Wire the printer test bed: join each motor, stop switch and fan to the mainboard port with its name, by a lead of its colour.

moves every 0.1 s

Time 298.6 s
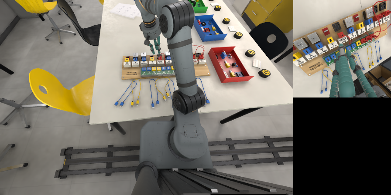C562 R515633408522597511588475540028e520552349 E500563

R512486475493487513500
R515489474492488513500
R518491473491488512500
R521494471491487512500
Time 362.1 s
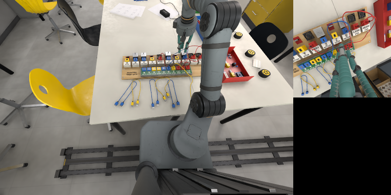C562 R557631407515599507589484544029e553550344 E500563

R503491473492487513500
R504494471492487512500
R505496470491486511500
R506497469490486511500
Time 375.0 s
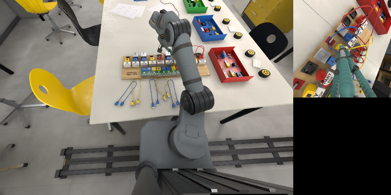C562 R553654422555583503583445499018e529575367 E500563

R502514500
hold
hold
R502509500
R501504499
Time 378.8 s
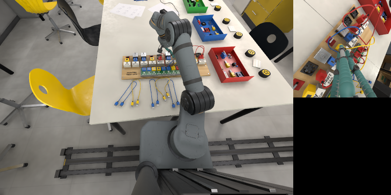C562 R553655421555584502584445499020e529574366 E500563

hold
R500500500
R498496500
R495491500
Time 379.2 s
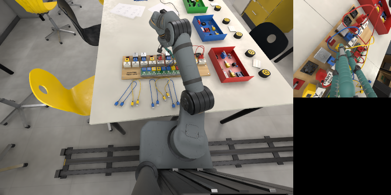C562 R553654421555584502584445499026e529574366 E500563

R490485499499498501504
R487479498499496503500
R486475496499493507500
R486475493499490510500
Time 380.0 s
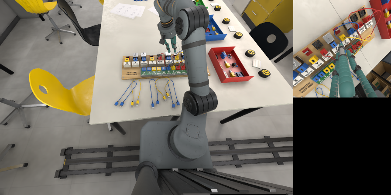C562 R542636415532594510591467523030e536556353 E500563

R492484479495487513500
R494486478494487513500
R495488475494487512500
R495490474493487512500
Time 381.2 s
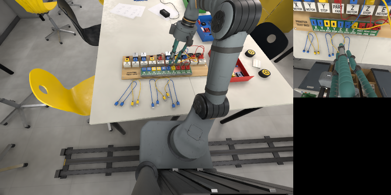C562 R537628379482597482564525573030e557545336 E500563

R501508468489487507500
R502509468488487507500
R502511469488486507500
R502513470488486506500
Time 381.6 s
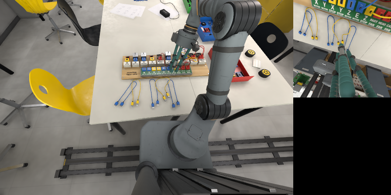C562 R538631367478591465547542578030e559547338 E500563

R502515470488487505500
R502517471487487505500
R503518474487486504500
R502520475487486503500
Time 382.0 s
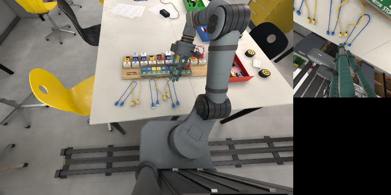C562 R538637355480581445527559576030e558552345 E500563

R502522477487486503500e491523521
R502523478487487502500
R502525481488487501500
R501526483488486501500
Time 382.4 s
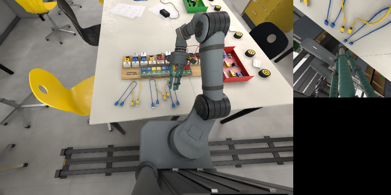C562 R539648344491566425508575565030e552563355 E500563

R501527486488487501500
R501526489488488500500
R500520493492491500500
R500514496495494500500
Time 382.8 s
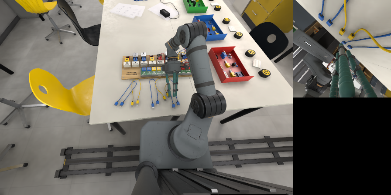C562 R539659339505552414497586551030e544577364 E500563

R501507498498497500500
R500502499
hold
hold
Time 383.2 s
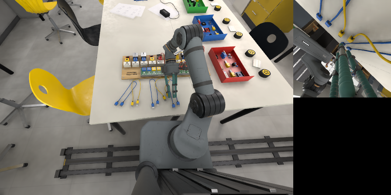C562 R539660339507550414495587550030e543579366 E500563

R501502493500499500488
R502505486
R503508483500499500500
R503510485501499500500
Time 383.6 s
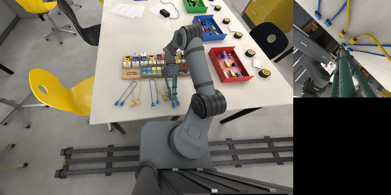C562 R540662334508550414495587549018e542578364 E500563

R501511491
R500510497500500500510
R500506500
hold
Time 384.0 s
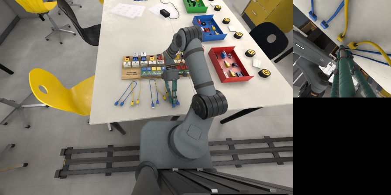C562 R540666331509550414494587549018e542580364 E500563

hold
hold
hold
hold
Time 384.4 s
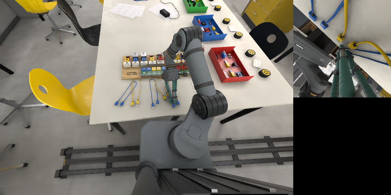C562 R540666331509550414494587550021e542580364 E500563

hold
R500500499
R501499494
R501498489
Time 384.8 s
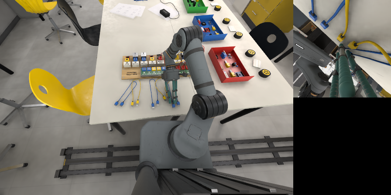C562 R540666331509550414494587550028e542580364 E500563

R501500491
R500502497500500500472
R500503501
R500503501
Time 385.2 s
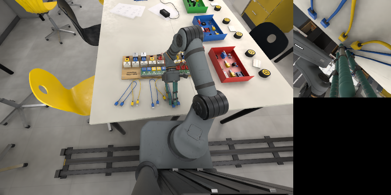C562 R541666328509550414494587549028e542579363 E500563

hold
hold
hold
hold
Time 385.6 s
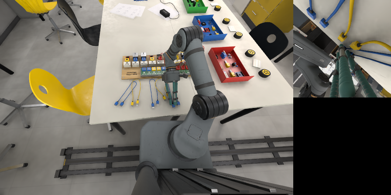C562 R541666329509550414495587549022e542580364 E500563

hold
hold
hold
R499502500
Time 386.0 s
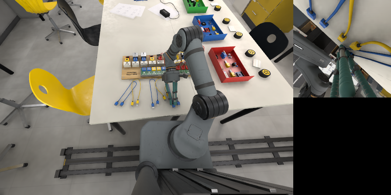C562 R541667329509550414495587549020e542580364 E500563

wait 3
R499498500
R499493500501501500500
R501486500503503500500
R502481501506506500500
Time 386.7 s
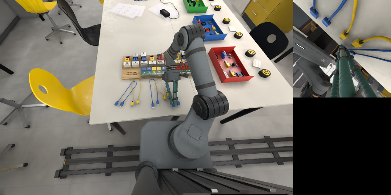C562 R541664328508552415495586551020e544576361 E500563

R503478501509510500500
R502477502511512500500
R502478504512513500500e528466465
R501480506513514499500
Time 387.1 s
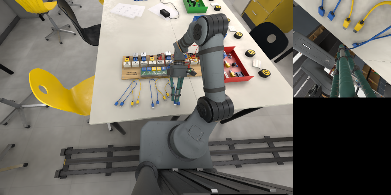C562 R542654329494565425505576565020e554560349 E500563

R501481507512514499500
R500482509512514498500
R499484511512514497500
R499485512512514496500
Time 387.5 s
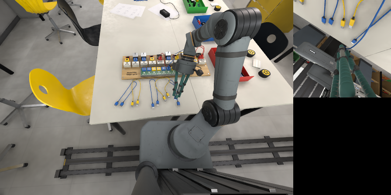C562 R542648332484577439520563575020e562549334 E500563

R499486514512514495500
R498487516512514495500
R496488518512514495500
R496490519512513494500
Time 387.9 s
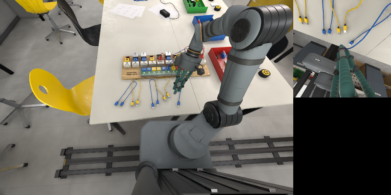C562 R541642339479588458541547579020e565542321 E500563

R496491521511513493500
R495492522510514493500
R494494523510514492500
R494495524511514491500
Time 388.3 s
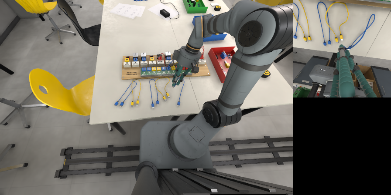C562 R539638349483596479563526573020e563539314 E500563

R494497526510514491500
R493498526509514490500
R492499528508513490500
R492500528508513489500
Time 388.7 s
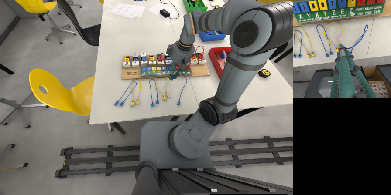C562 R536637360496600495579507561020e558538315 E500563

R492503528508514489500
R492504529508514489500
R491505530507514488500
R491507530506514487500
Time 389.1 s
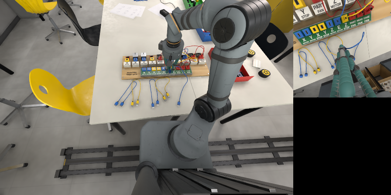C562 R533638373513599505589487543020e548540323 E500563

R491509529505514487500
R491510529505514487500
R491511528504514487500
R490512527504513487500
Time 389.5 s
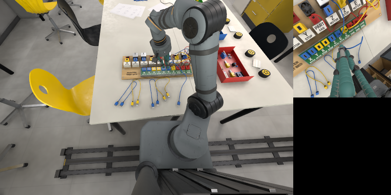C562 R529642386533594506592467522020e533547337 E500563

R490513525503513487500
R491513522502512488500
R494510517501508491500
R496507510501505494500
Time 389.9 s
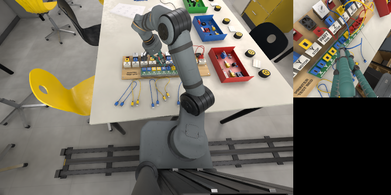C562 R526647395549587501587451506020e519559349 E500563

R498503504
R499501501501501499500
hold
hold
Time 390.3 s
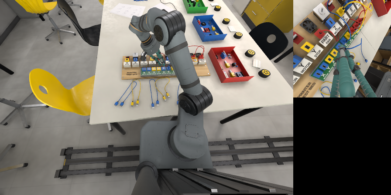C562 R525648396551586500586449503020e516561351 E500563

hold
hold
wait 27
R501505500500500499500
R502510500500500498500
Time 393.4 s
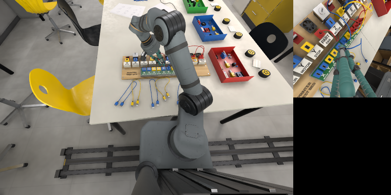C562 R525649396551586500586449503020e516561352 E500563

R501512500500500498500
R501512500500500498500
R501510500
R500508500
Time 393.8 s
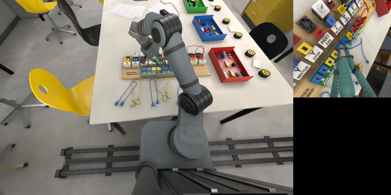C562 R526654396554584500584446503020e514564353 E500563

R500505500
R501505500
hold
hold
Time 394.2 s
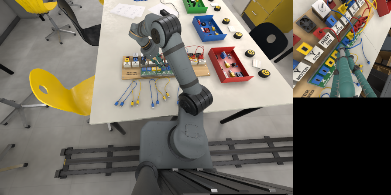C562 R526655397554584501584446503020e514565354 E500563

hold
R501506500
R501509500
R501512500
R502513500
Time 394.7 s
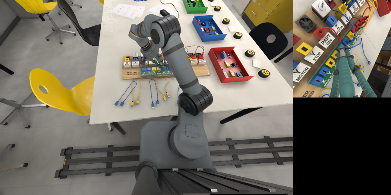C562 R525656397555584501584445503020e514565354 E500563

R502511500
hold
hold
R503509500
R502504500
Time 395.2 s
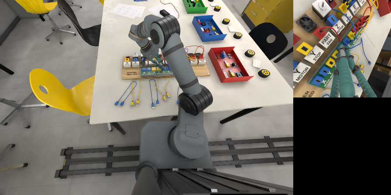C562 R525656397555584501584445503020e513566355 E500563

R501500500
R501499500
hold
hold
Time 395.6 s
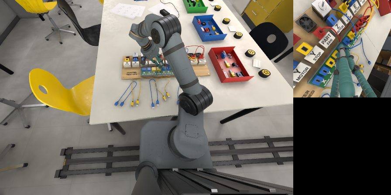C562 R525656397553585501584447503020e514565354 E500563

hold
hold
R500499499
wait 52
R500499500500500500510
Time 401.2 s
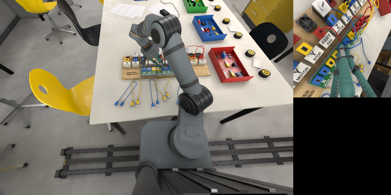C562 R525656397554584501584446503020e514565353 E500563

R500499500500500500505
hold
R500500500
R499499500500500500505
R497495500
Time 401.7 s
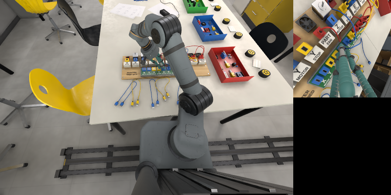C562 R525656397554584501584446503026e514565353 E500563

R494490500
R490483500500498502500
R487477498500495504500
R487474496499493508500
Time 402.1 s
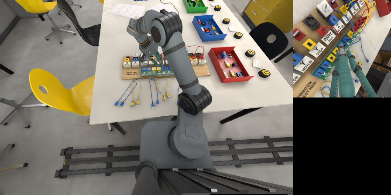C562 R521649396551586503586449506031e514561350 E500563

R488473494498491511500e520480482
R492475493498489513500
R495477491498488513500
R498479489497488513500
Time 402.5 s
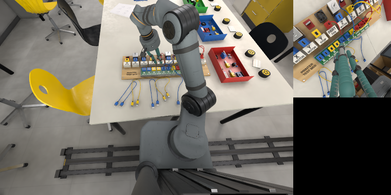C562 R518639394536593507591463519031e524551342 E500563

R500481488496487514500
R504484486495488514500
R506486484494488513500
R508488483494488513500
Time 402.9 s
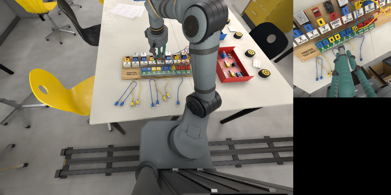C562 R518632388516599506591483538031e537544334 E500563

R510491483493488513500
R513493482492488512500
R514495481492488511500
R516498480492488511500
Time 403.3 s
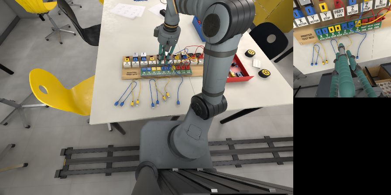C562 R523628380497600497584504555031e548542329 E500563

R517500479491488511500
R518502479491488511500
R518504479490487510500
R518506479490487509500
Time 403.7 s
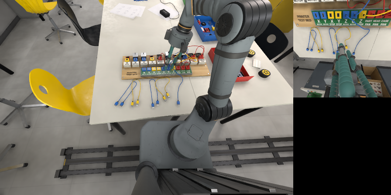C562 R530628371482597483570525567031e557542328 E500563

R518509479489487509500
R519511479488488509500
R519513480488488508500
R518515480488487507500
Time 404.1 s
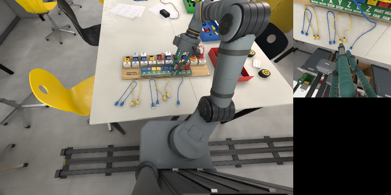C562 R539633360473588461550547573031e562547335 E500563

R516517480488487507500
R516519481488487506500
R515520482488487505500
R512522484487487505500
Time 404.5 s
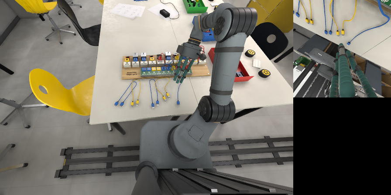C562 R545640352474577441530564570031e565555345 E500563

R511525485487488504500
R510527486487488504500
R508528486487488503500
R504528489488488502500
